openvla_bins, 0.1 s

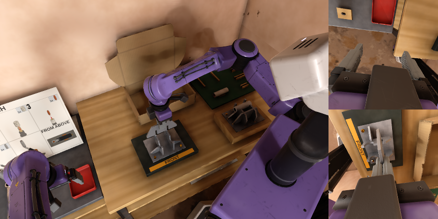R -11 59 845, 4 62 79, -43 -70 57, 6. L -322 248 706, 4 50 87, 92 -36 17, 94. Base. Camera 860, -4 -61 -79

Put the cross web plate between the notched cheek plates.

128 128 128 128 128 128 0 128 128 128 128 128 128 254 128 128 128
